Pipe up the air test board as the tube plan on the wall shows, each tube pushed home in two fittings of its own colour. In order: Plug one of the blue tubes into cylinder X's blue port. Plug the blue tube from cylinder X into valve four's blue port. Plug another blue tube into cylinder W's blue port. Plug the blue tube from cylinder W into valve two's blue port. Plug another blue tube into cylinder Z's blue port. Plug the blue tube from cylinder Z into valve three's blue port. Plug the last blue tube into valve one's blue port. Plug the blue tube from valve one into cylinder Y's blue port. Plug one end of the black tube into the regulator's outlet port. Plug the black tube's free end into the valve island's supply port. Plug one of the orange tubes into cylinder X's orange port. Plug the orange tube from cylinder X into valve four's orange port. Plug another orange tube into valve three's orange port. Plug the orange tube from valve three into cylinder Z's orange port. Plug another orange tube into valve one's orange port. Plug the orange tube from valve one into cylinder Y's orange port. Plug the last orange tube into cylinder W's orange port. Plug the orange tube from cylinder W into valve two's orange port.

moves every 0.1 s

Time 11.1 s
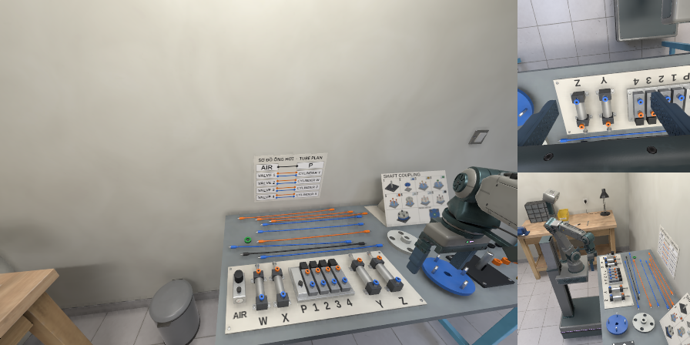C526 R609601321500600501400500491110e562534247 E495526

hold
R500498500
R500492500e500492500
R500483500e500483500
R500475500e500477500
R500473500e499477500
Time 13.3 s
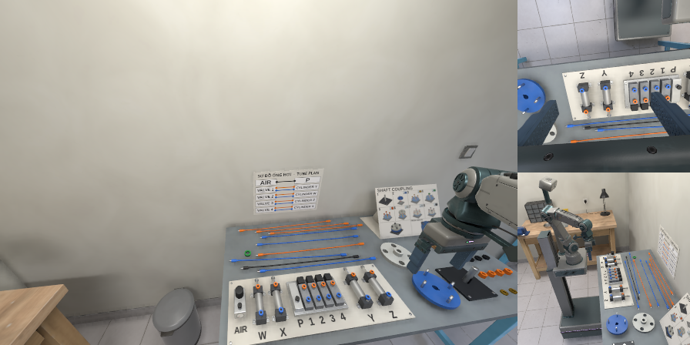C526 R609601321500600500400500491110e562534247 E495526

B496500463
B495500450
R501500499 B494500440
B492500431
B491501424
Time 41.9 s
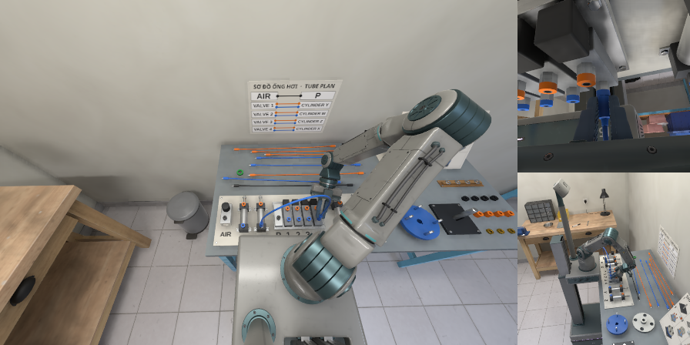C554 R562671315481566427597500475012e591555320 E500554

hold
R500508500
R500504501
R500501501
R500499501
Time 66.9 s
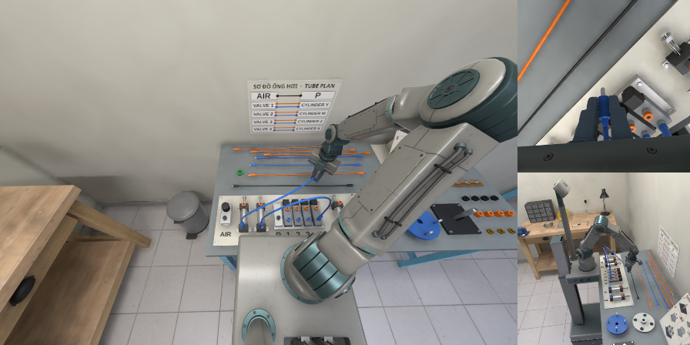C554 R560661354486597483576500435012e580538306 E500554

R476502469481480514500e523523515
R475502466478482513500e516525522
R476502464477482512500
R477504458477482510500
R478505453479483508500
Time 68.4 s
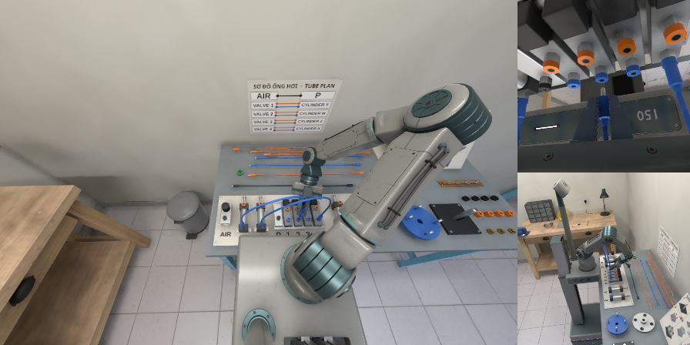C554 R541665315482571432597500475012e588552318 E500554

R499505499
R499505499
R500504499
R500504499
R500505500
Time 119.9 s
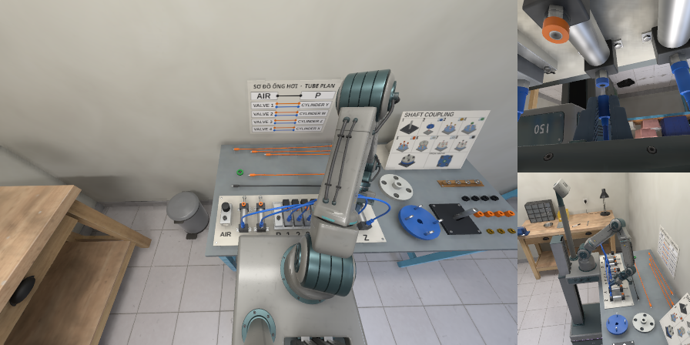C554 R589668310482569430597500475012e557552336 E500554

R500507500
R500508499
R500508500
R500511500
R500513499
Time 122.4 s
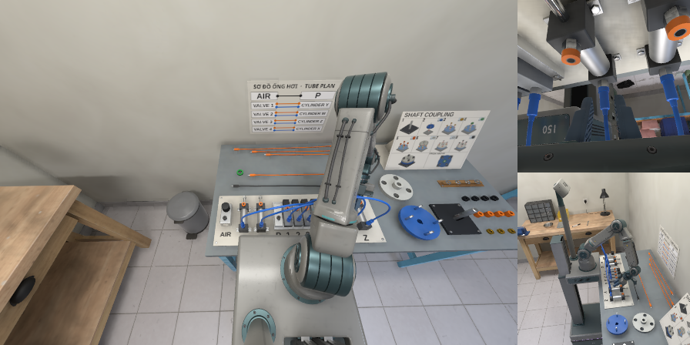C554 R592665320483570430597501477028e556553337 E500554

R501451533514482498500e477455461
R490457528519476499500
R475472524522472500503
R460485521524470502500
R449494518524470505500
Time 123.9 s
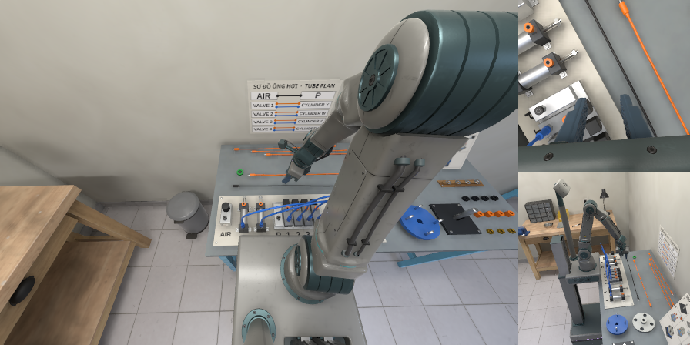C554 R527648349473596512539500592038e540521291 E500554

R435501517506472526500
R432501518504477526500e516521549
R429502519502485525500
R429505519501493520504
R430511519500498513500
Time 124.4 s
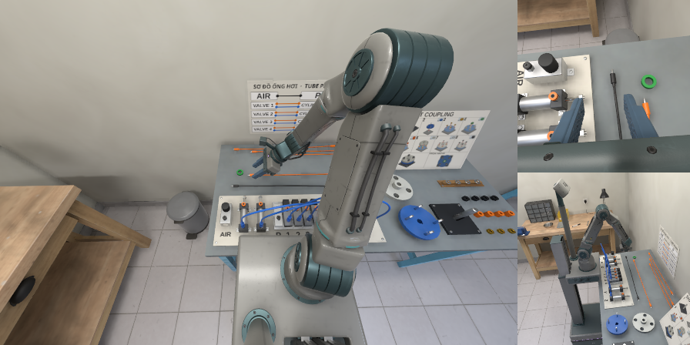C554 R491649357433574501501500600046e544531313 E500554

R438525517
R452543514500500503500
R470553510
R486553506
R495543503
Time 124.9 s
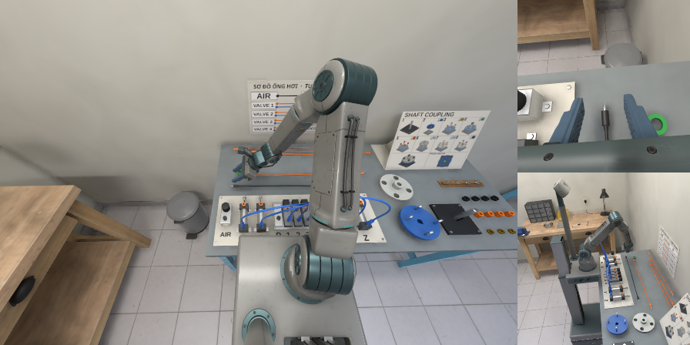C554 R470669363429571500500500600046e542549336 E500554

R499531501
R500517501
R501507501
hold
hold
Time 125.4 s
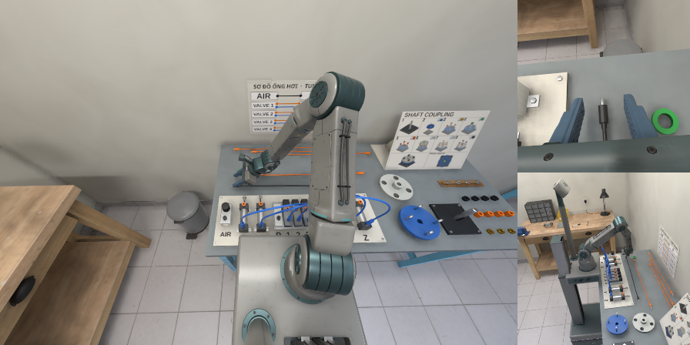C554 R470677363429570501501500600046e544557342 E500554

hold
R500505499500500500476
R500512498
R499520498
R499523499500499500500
R500521499
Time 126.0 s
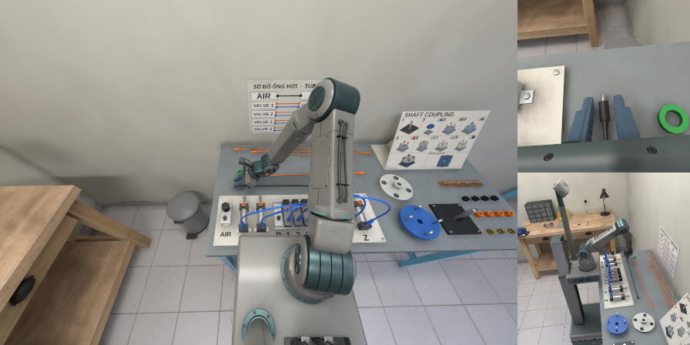C554 R469684363429570500500500600022e545563346 E500554

R500515500
R500507500
R500502500500500500478
hold
hold
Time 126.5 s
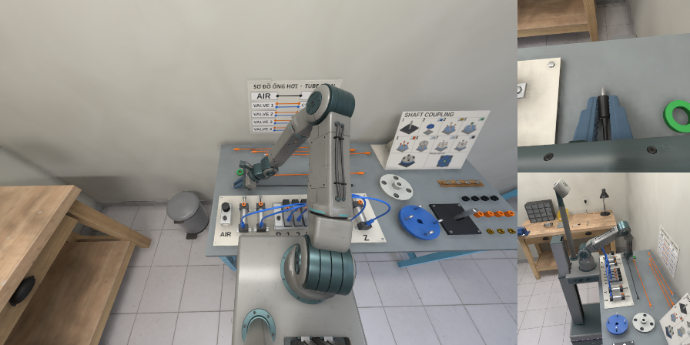C554 R469688363429570500500500600012e545566348 E500554

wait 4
R500498500
R500495500
R500491499
R500485499
R500473500500498498500
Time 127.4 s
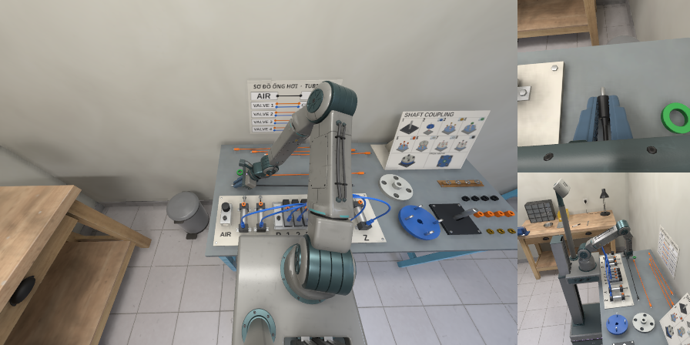C554 R469684362429570500500500600012e545563346 E500554

R500461500500495495500
R498454499501489489500
R495455499502484482500
R489462504504481477500
R482472508505482474500
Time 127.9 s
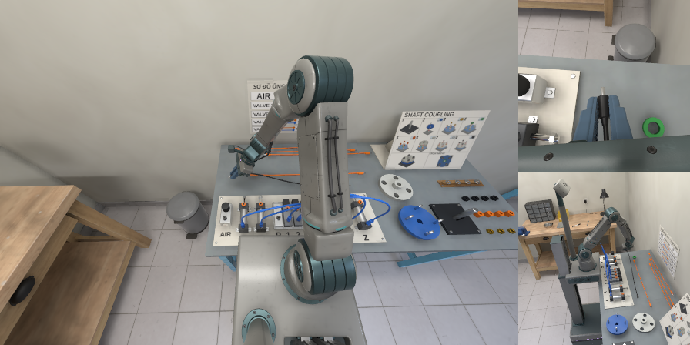C554 R468665363447584490480499598012e524542328 E500554

R471483514506488473500
R463491517508495472500
R463497512508506473500
R470500502507515475500
R480502491505521478500
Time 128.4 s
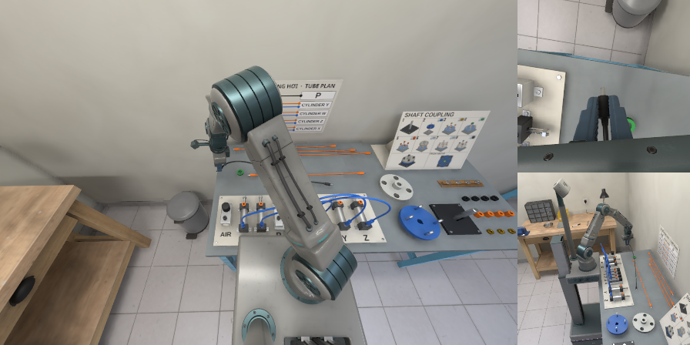C554 R453660368489599497478500598012e492543312 E500554

R487502482503523479500
R493503473501524479500
R497502466500523479500
R500503458498521477500
R502502453496518475500
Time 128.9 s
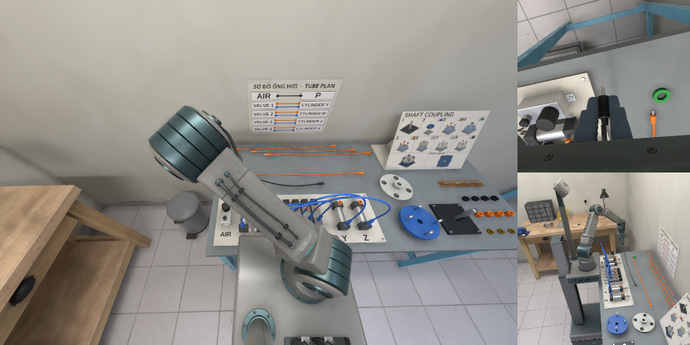C554 R449661354525597496517500599012e472551297 E500554

R501503448494515473500
R503503446492513472500
R509504443491512474500
R516505444491511477500
R526505453494508485500
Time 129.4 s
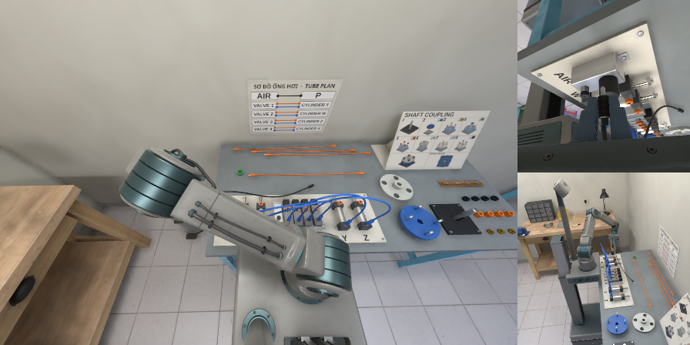C554 R453663327561576475538499592012e459562288 E500554

R531506465
R528505480499501499500
R519503489
R509502496
hold
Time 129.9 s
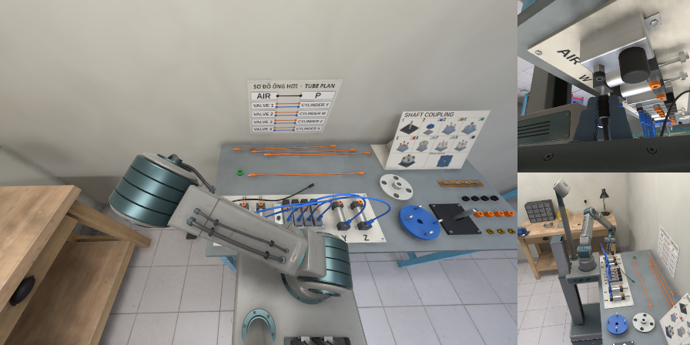C554 R464665316564571471541500591012e460559283 E500554

hold
hold
hold
R500502499499500499500
R501504498498500498500
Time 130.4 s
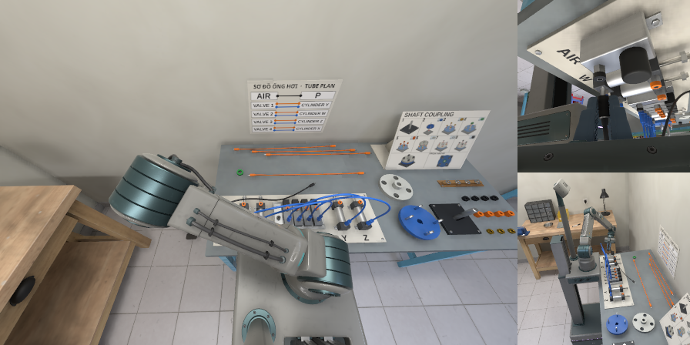C554 R464665316565570471541500591012e460559284 E500554

R501506498498500497500
R500506498
R500505499
R500504500
R501505500
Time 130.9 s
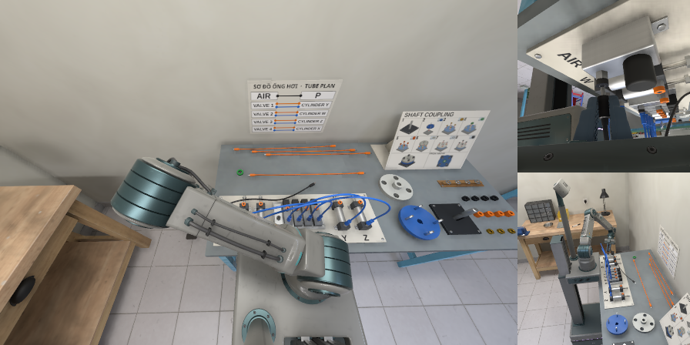C554 R464668316566569470541500591012e458562284 E500554

R501507500
R501508500
R500508500
R500511501
R500513500
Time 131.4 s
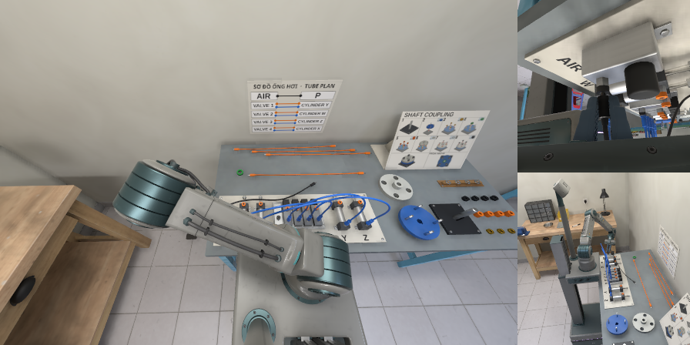C554 R464671316567567469541501591012e457565285 E500554

R501514500
R501516500
R501516500501500502500
R501511500
R500508501
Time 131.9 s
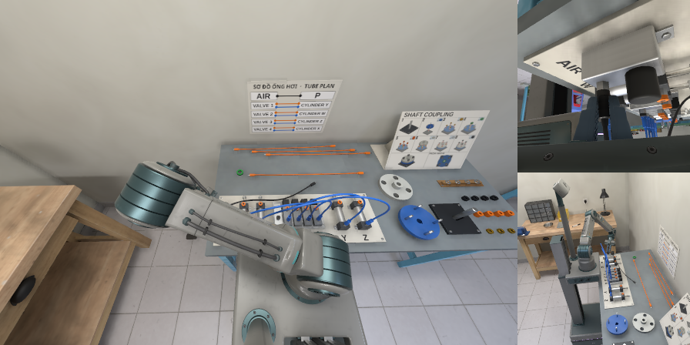C554 R464672316568567469542500591012e456567286 E500554

R500504501
R499502501
R499500501
hold
hold
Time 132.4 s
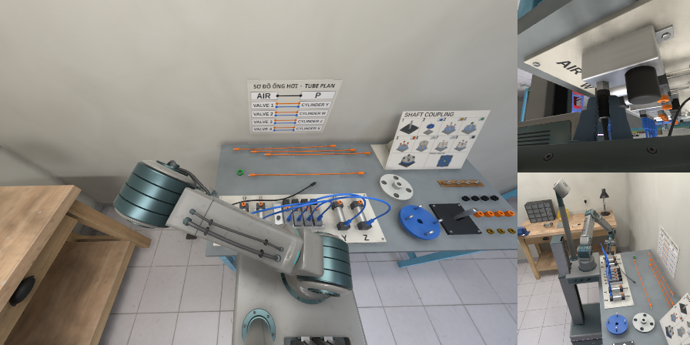C554 R464672315567568469542501591012e457565285 E500554

R499500501501500501512
hold
hold
hold
R499499501
R494497503
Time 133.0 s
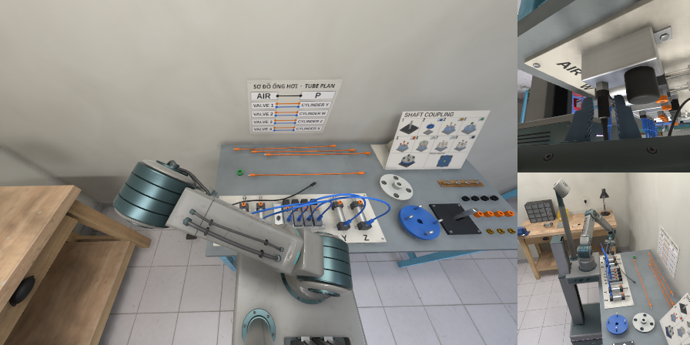C554 R464672316566568470542500591024e457565285 E500554

R488494506
R477486510500499500500
R469477514500497501503
R466462516502489507500
R470453515504480512500
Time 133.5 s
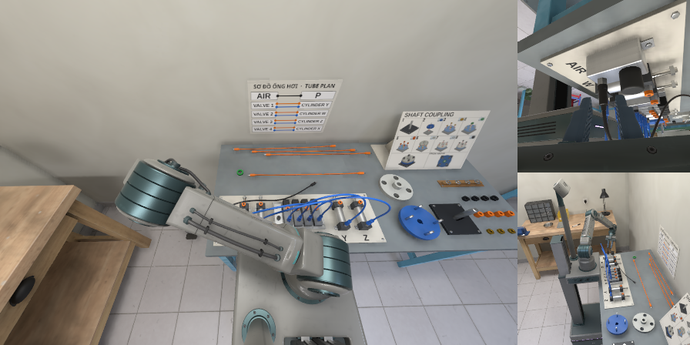C554 R452663321566571474536501593027e458564285 E500554

R481456514504472518500
R492469515503469520500
R503481517501468522500
R509487518499468523503
R516492519496468523500
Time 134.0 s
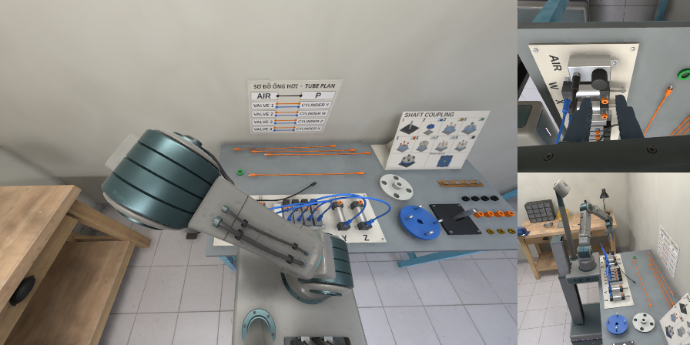C554 R448648329541591506485501599030e476541278 E500554

R521496521493469523500
R525499523490469522500
R526500523488469521500
R527500522486469520500
R527501522484469518500
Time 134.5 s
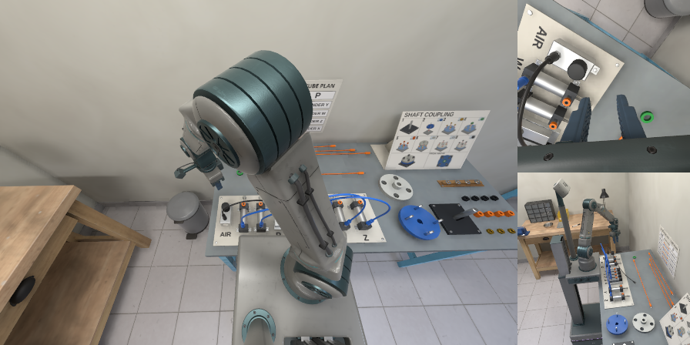C554 R458647339505600503440501580030e500528290 E500554

R527500523482468517500
R527500524480468515503
R528500523478468512500
R529500523477468510500
R529500524477468507500
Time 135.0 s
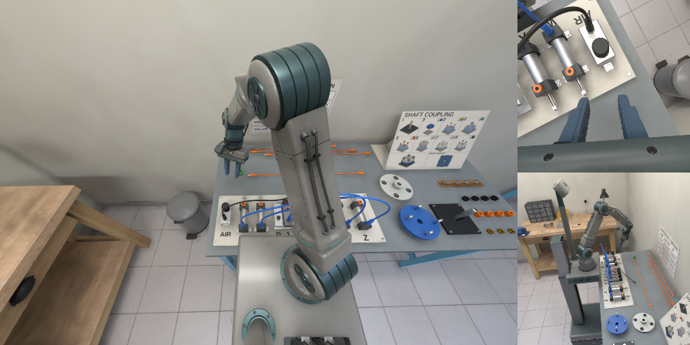C554 R473646351488592463405500532033e510535313 E500554

R531500525478467504500
R532501525480466501500
R533501525483464499503
R534501524487463497500
R536500523491462496500
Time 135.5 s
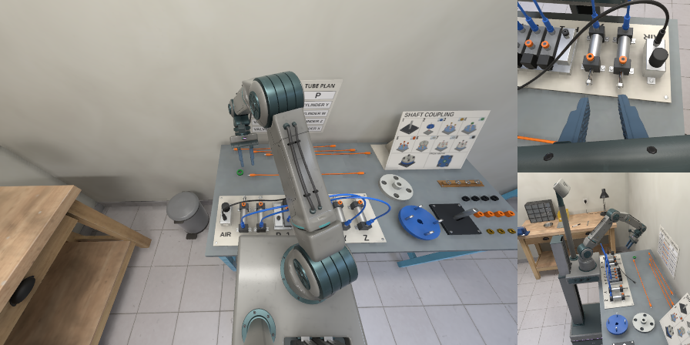C554 R489647363517575436404499474033e508553334 E500554

R537500521495461496500
R538501519498460497505
R539501516499459499500
R539501513500459499500
R540501511501460499500
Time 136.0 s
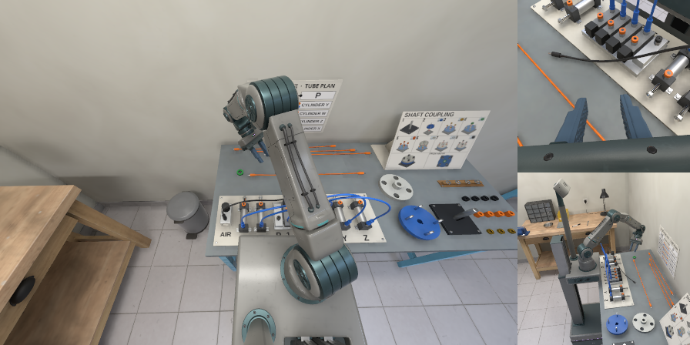C554 R508647373557571458442499419038e507554334 E500554

R540501508501460500500
R541501505500460500500
R542501503501459500503
R542501500501460499500
R544501497501461499503
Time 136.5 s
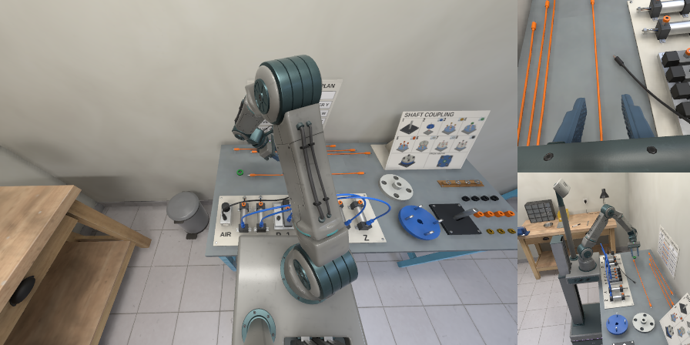C554 R529648375570571505507501400041e513539321 E500554

R551501492500463499500
R558503487500466500500
R564508483500476500500
R564516482499487500503
R555532486
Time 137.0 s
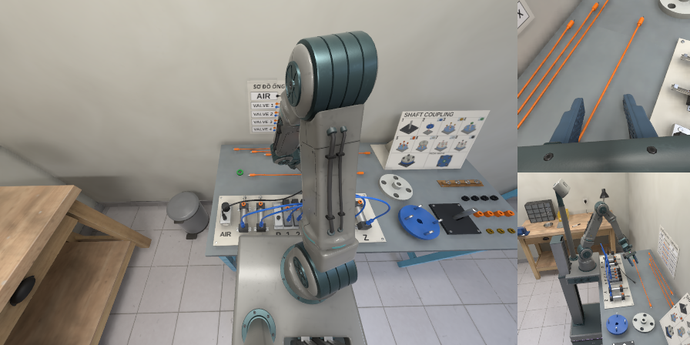C554 R554651370561570537551501414046e524530311 E500554

R543548490500499500500
R525555495
R510551498
R501537500
R499524500
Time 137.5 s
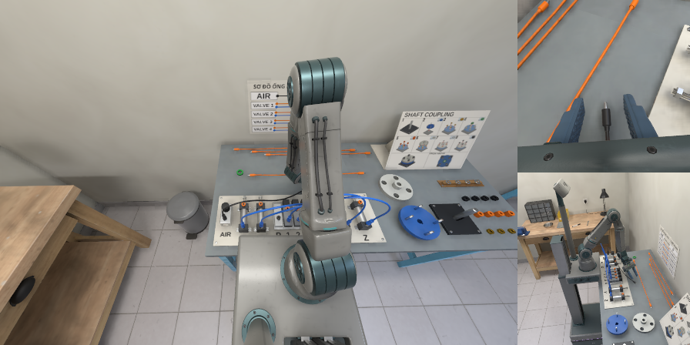C554 R570675365560571537552500415046e527546333 E500554

R500511501
hold
hold
hold
R500506500500500500476
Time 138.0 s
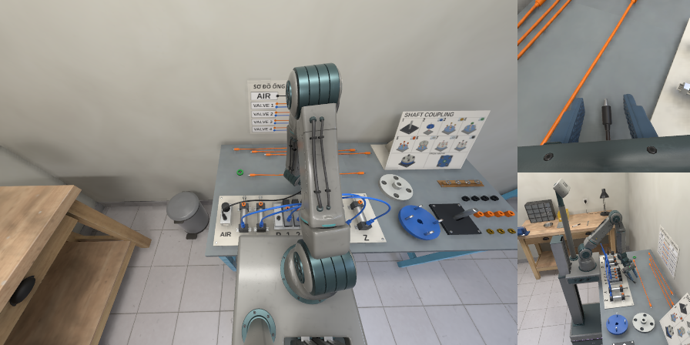C554 R570678366560571538553501415046e527549335 E500554

R500513500
R500521500500501500500
R500524500500502500500
R500522500
R500516500
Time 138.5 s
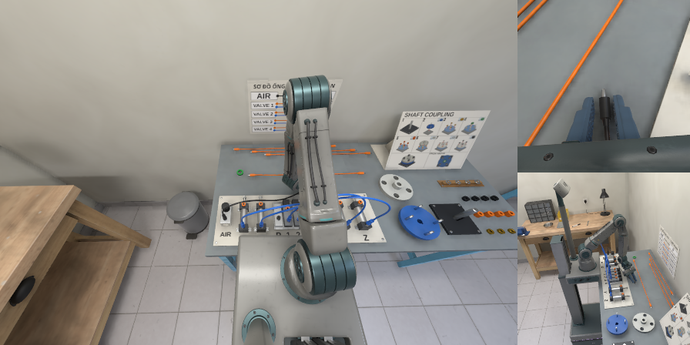C554 R570688366561571536551500414022e527558342 E500554

R500508500
R500503499500500500478
hold
hold
hold
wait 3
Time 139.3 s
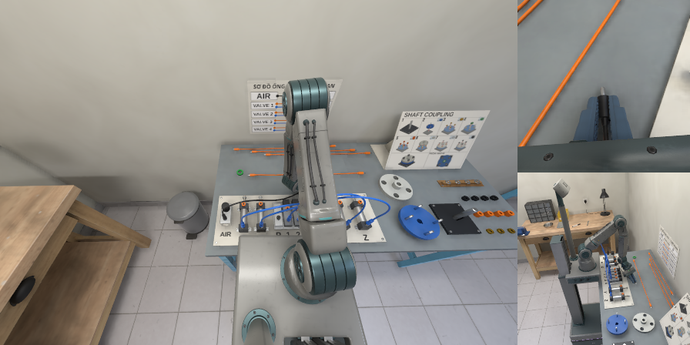C554 R570689365561570536551500414012e527559344 E500554

R499500502e497499499
R499497502
R499492502
R499486503
R495481513
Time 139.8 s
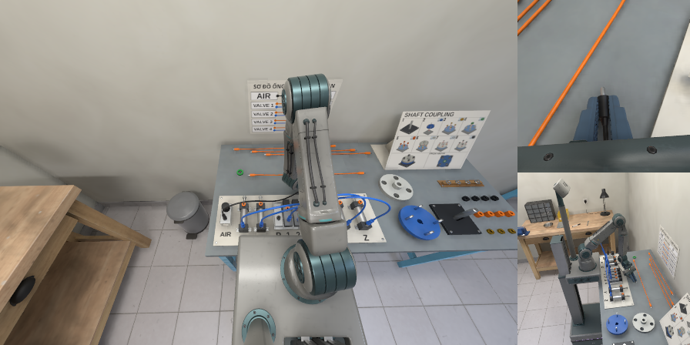C554 R569685366561571536551500414012e526557342 E500554

R490476524500501501500
R490469525497506504500
R493463520495511509500
R494462513493515515500e528464467
R494465505492518520500e553467469
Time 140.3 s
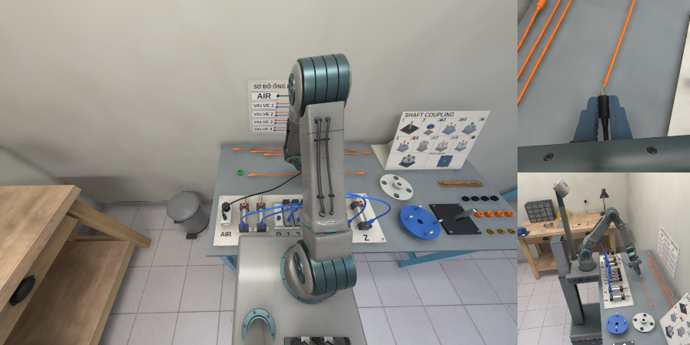C554 R566670376556579525540501408012e528542329 E500554

R493472494491518524500e559473470
R488478486492515526500e551479470
R480486478492506527500
R476494472492494526500
R476500470492484524500
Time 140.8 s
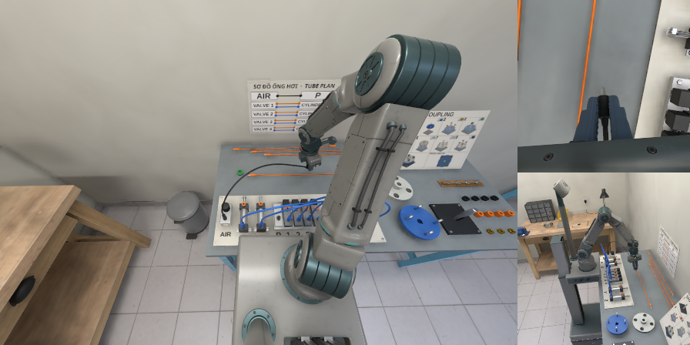C554 R557660368517598506528501404012e551532314 E500554

R476502471492479521500
R477503474491476519500
R478503474490475517500
R479503474488475516500
R478503473487476516500
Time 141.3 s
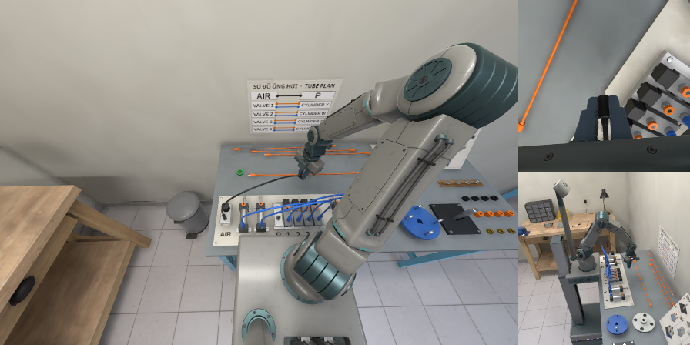C554 R546661356488599490564500423012e569534309 E500554

R476502471484478516500
R473502468482480517500
R472502465480482517500
R472503463478484516500
R472504459478485514500
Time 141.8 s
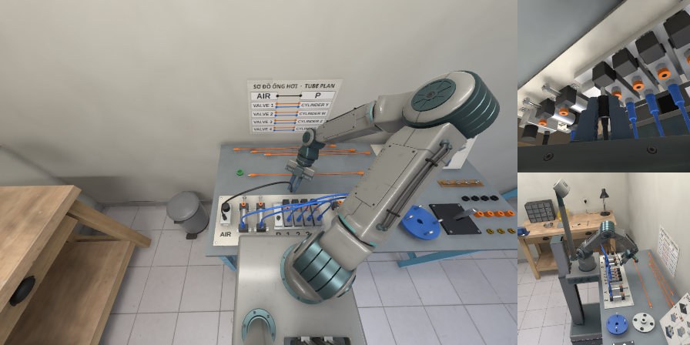C554 R532661339471583453585500447012e582546316 E500554

R471506454479485512500
R473507452485488508500
R477507455492494504500
R483506464
R489504475
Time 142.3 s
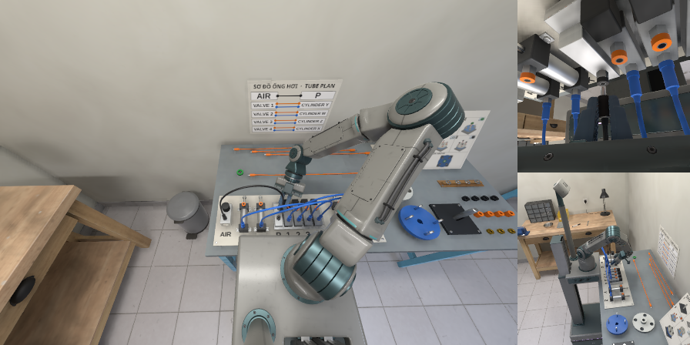C554 R522664320470571436591501459012e584555325 E500554

R495502488
R498500496
R500500499
hold
hold
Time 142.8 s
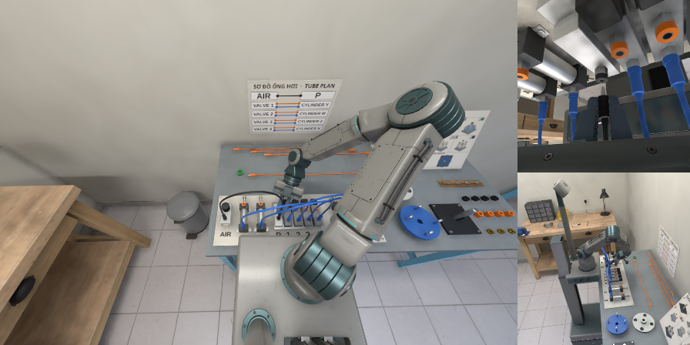C554 R520665316470571436591501458012e584554325 E500554

hold
hold
hold
hold
R499502500
R499503499499500500500
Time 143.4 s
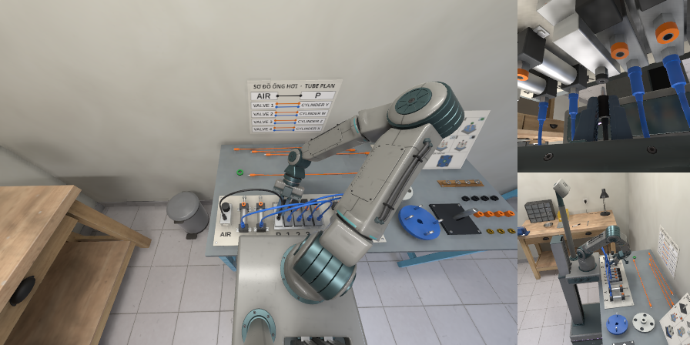C554 R520665316470571436591501458012e584555325 E500554

R499504499
R499504499499500501500
R499504500
R500504500
R500505500
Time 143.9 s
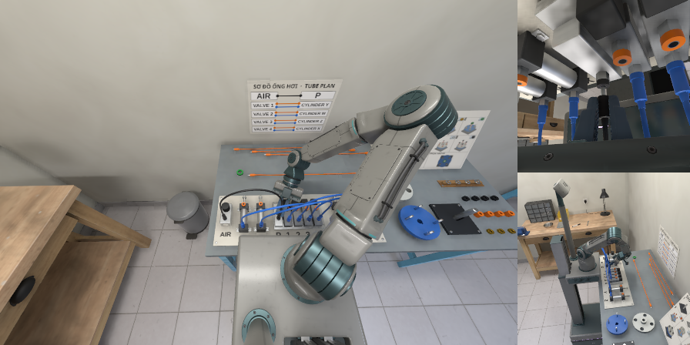C554 R520667316470570435591501458012e584557327 E500554

R500506500
R500507500
R500508500
R500510500
R499511500
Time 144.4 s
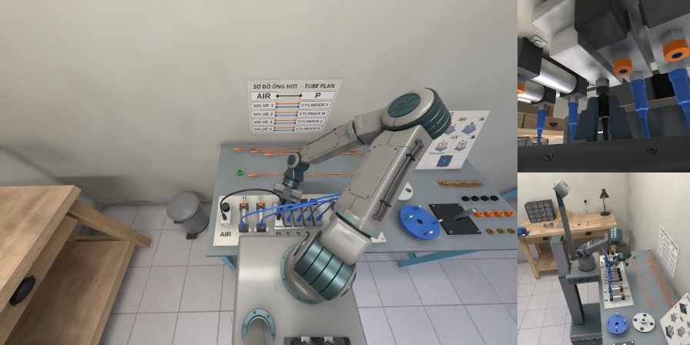C554 R520670316469569434591501458012e585560329 E500554

R499513499
R499514499501500499500
hold
hold
R499508499
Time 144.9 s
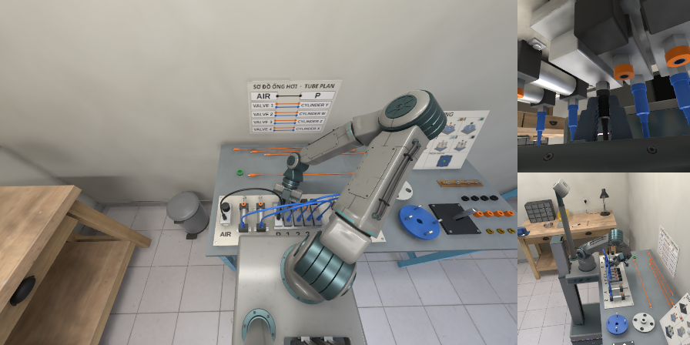C554 R520671316469568433591501459012e585561330 E500554

R500504500
R500502501
R500500501
hold
hold
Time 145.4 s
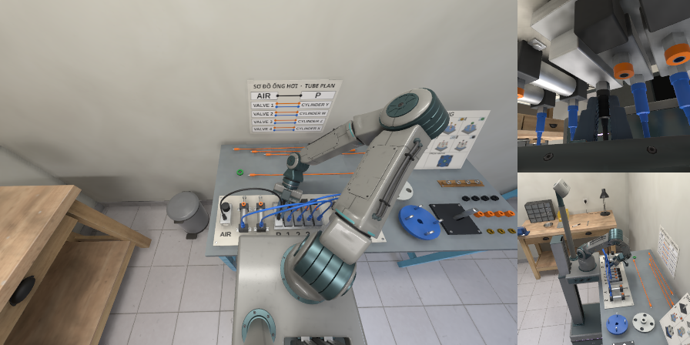C554 R520671316470569434591500458012e585560329 E500554

hold
hold
hold
R500500501500500500512
hold
hold
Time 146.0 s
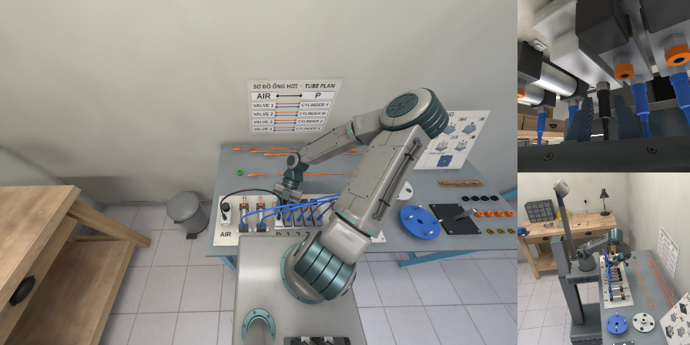C554 R520671316470569434591500458024e584560329 E500554

hold
R501499501
R503497507
R507492515501500500500
R512483526
R515473533505501498503
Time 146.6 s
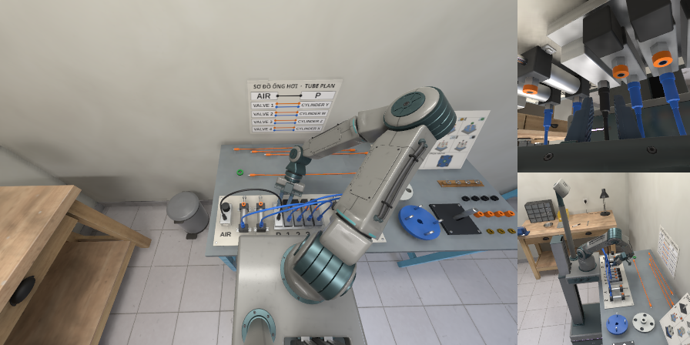C554 R522668322470570435591501459024e585558327 E500554

R516461535515503493500
R513455531524508487500
R508461525526517485500
R503473522522526485503
R501483521518532486500
